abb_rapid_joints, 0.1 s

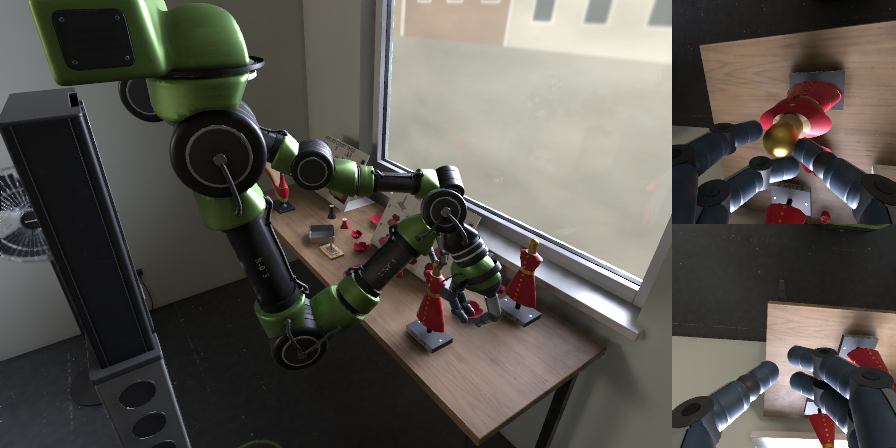R joints 16 7 127 -32 -104 -129, 477 -381 1187, 17 3 -98, -18 98 0, 7, tips 0 -13 145, 12 11 146, -12 11 147. L joints -28 55 30 -22 -93 -70, 673 -96 1079, -4 -29 -95, 15 94 -30, 9, tips 0 16 144, 12 -25 146, -12 5 137. Torso joints 823. Base. Camera -54 -763 1737, 45 75 -49, 85 -52 -2
T_ROB_R: MoveAbsJ [15.7,7.0,127.3,-32.4,-103.7,-128.7], vmax, fine, tool0;
T_ROB_R: g_MoveTo 7.1;
T_ROB_R: Set_thumb [0.0,-12.8,145.0];
T_ROB_R: Set_index [11.5,11.5,146.4];
T_ROB_R: Set_middle [-11.5,11.3,146.7];
T_ROB_L: MoveAbsJ [-28.4,55.1,30.1,-21.5,-92.5,-70.1], vmax, fine, tool0;
T_ROB_L: g_MoveTo 9.2;
T_ROB_L: Set_thumb [0.0,16.2,144.5];
T_ROB_L: Set_index [11.5,-25.0,145.7];
T_ROB_L: Set_middle [-11.5,4.9,137.3];
Set_torso [822.7];
Set_base [0.0,0.0,0.0];

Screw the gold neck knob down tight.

T_ROB_R: MoveAbsJ [15.9,6.9,127.5,-32.3,-103.7,-128.8], vmax, fine, tool0;
T_ROB_R: g_MoveTo 7.4;
T_ROB_R: Set_thumb [0.0,-12.7,145.0];
T_ROB_R: Set_index [11.5,11.8,147.0];
T_ROB_R: Set_middle [-11.5,11.3,146.4];
T_ROB_L: MoveAbsJ [-28.7,54.6,30.9,-21.4,-93.1,-70.1], vmax, fine, tool0;
T_ROB_L: g_MoveTo 43.1;
T_ROB_L: Set_thumb [0.0,30.5,145.4];
T_ROB_L: Set_index [11.5,-33.0,146.2];
T_ROB_L: Set_middle [-11.5,-32.3,145.7];
Set_base [0.0,0.1,0.0];
